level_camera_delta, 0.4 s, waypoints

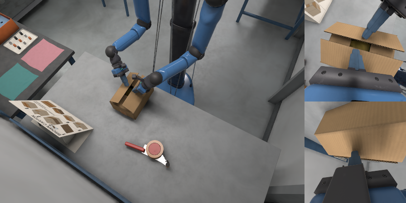R -222 1075 641, 32 73 -60, 64 30 71, 0. L -164 1074 591, -62 78 11, 36 16 92, 0. Base. Camera 1239, -4 90 43, 100 5 0

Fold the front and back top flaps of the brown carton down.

R509509495501500499500 L492508505500500500501 B500500500
